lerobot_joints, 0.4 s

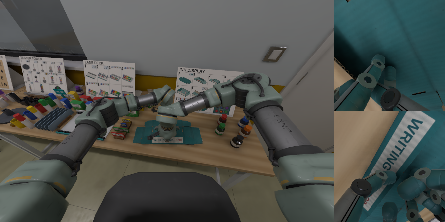R joints 94 11 -113 109 -130 83 -101, 447 -1 878, 22 0 -98, 98 1 22, 11, tips 0 2 145, 17 10 109, -16 10 109. L joints 77 8 -87 72 -130 109 28, 513 -2 864, -14 -2 -99, 99 -1 -14, 26, tips 0 -34 130, 9 -10 155, -14 -7 155. Torso joints 375. Base. Head 0 44. Camera 101 0 1414, 72 0 -69, 0 -100 0
{"right_j1.pos": 94.5, "right_j2.pos": 11.1, "right_j3.pos": -112.9, "right_j4.pos": 109.4, "right_j5.pos": -130.1, "right_j6.pos": 82.7, "right_j7.pos": -101.3, "right_grip.pos": 8, "right_thumb_x.pos": 0.0, "right_thumb_y.pos": 2.2, "right_thumb_z.pos": 145.5, "right_index_x.pos": 16.6, "right_index_y.pos": 9.8, "right_index_z.pos": 108.7, "right_middle_x.pos": -16.4, "right_middle_y.pos": 10.2, "right_middle_z.pos": 108.6, "left_j1.pos": 77.0, "left_j2.pos": 8.1, "left_j3.pos": -87.0, "left_j4.pos": 71.5, "left_j5.pos": -129.5, "left_j6.pos": 108.8, "left_j7.pos": 28.0, "left_grip.pos": 19, "left_thumb_x.pos": 0.0, "left_thumb_y.pos": -33.8, "left_thumb_z.pos": 129.9, "left_index_x.pos": 9.3, "left_index_y.pos": -10.4, "left_index_z.pos": 154.9, "left_middle_x.pos": -14.4, "left_middle_y.pos": -7.0, "left_middle_z.pos": 154.6, "t1.pos": 374.6, "forward.pos": 0.0, "left.pos": 0.0, "turn_left.pos": 0.0, "pan.pos": 0.1, "tilt.pos": 43.8}

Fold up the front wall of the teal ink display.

{"right_j1.pos": 95.2, "right_j2.pos": 10.9, "right_j3.pos": -113.6, "right_j4.pos": 112.6, "right_j5.pos": -133.7, "right_j6.pos": 83.9, "right_j7.pos": -97.0, "right_grip.pos": 9, "right_thumb_x.pos": 0.0, "right_thumb_y.pos": 4.0, "right_thumb_z.pos": 144.5, "right_index_x.pos": 16.5, "right_index_y.pos": 9.7, "right_index_z.pos": 108.5, "right_middle_x.pos": -16.3, "right_middle_y.pos": 10.5, "right_middle_z.pos": 109.2, "left_j1.pos": 76.2, "left_j2.pos": 7.6, "left_j3.pos": -88.1, "left_j4.pos": 70.4, "left_j5.pos": -130.4, "left_j6.pos": 108.3, "left_j7.pos": 28.1, "left_grip.pos": 21, "left_thumb_x.pos": 0.0, "left_thumb_y.pos": -33.8, "left_thumb_z.pos": 130.0, "left_index_x.pos": 12.7, "left_index_y.pos": -12.6, "left_index_z.pos": 156.0, "left_middle_x.pos": -16.2, "left_middle_y.pos": -2.2, "left_middle_z.pos": 154.3, "t1.pos": 373.9, "forward.pos": 0.2, "left.pos": 0.0, "turn_left.pos": 0.0, "pan.pos": 0.1, "tilt.pos": 43.8}
